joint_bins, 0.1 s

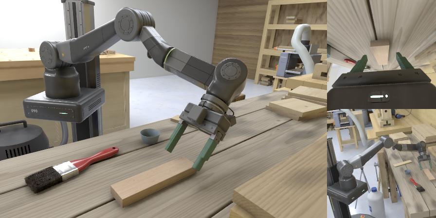R joints -65 79 27 -37 89 -64, 529 562 844, 44 -45 -77, 71 71 -1, 85. Torso joints 424. Camera 995 557 1113, -94 -9 -32, -11 99 4

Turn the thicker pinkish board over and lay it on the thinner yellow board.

130 128 132 127 124 129 197 128
